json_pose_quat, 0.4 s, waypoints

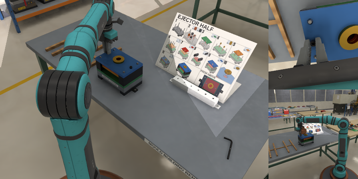R 406 486 144, 0 0 -100, 34 -94 0, 12. Base. Camera 25 -404 793, 38 62 -69, 86 -51 1
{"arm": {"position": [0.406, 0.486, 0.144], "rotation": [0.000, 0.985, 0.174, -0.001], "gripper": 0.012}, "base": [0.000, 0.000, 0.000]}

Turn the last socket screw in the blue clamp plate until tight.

{"arm": {"position": [0.406, 0.487, 0.144], "rotation": [0.002, 0.938, -0.347, -0.001], "gripper": 0.000}}
